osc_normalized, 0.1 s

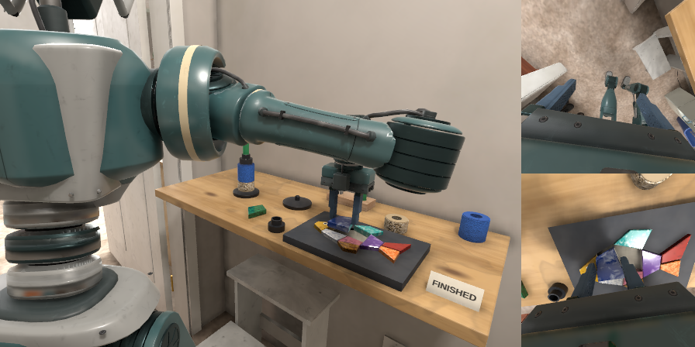R 237 -498 56, 0 0 -100, -54 -84 0, 45. L 340 220 172, 0 0 -100, 4 -100 0, 110. Base. Camera -443 -354 357, 96 8 -28, 9 -100 1

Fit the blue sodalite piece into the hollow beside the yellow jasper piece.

[0.001, -0.002, -0.015, 0.000, 0.000, 0.000, 0.33, 0.000, 0.000, 0.000, 0.000, 0.000, 0.000, -1.00, 0.000, 0.000, 0.000]
